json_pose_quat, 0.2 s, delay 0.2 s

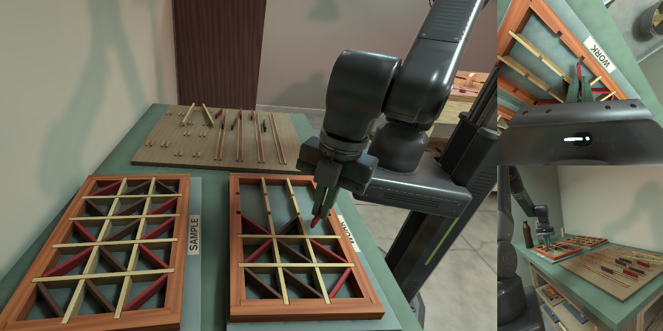R 308 416 64, 0 0 -100, -92 40 0, 5. Camera 388 796 368, 13 -84 -53, -98 -20 8
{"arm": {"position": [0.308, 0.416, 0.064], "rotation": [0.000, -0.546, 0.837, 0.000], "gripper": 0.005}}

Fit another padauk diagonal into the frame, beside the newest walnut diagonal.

{"arm": {"position": [0.308, 0.415, 0.050], "gripper": 0.000}}
